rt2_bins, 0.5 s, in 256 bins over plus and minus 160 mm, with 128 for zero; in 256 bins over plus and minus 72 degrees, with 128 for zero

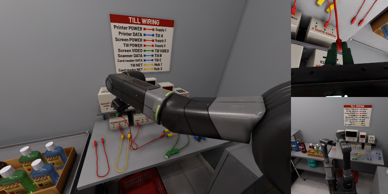R -25 523 1137, -20 47 -86, -92 -38 0, 11. Base. Head 60 24. Camera -124 81 1426, 46 79 -41, 86 -51 0

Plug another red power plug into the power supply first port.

0 101 166 47 128 127 75 255 128 128 128 128 128
